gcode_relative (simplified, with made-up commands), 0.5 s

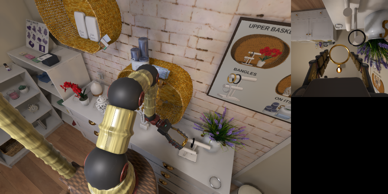R 469 -186 249, -14 -95 -28, 99 -13 -3, 78. Base. Camera -44 -173 1113, 63 33 -70, 46 -89 0

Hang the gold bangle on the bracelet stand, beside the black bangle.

G91 G1 X54.5 Y38.0 Z-44.1 A-4.4 B-1.3 C9.4 S74.2
